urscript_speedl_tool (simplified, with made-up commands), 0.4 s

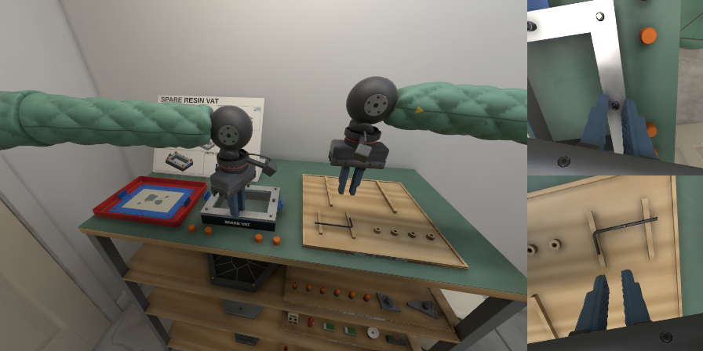R 209 276 394, 0 100 -1, -99 0 15, 16. L -67 324 376, 0 100 0, -50 0 -86, 16. Base. Camera 379, 0 51 86, 100 0 0

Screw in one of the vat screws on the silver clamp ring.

right: speedl(in_tool([0.000, 0.000, 0.000, 0.00, 0.00, 0.00]), a=5)
right: rq_move(218)
left: speedl(in_tool([0.000, 0.000, 0.001, 0.00, 0.02, -0.29]), a=5)
left: rq_move(255)
set_base([0.000, 0.000, 0.000])
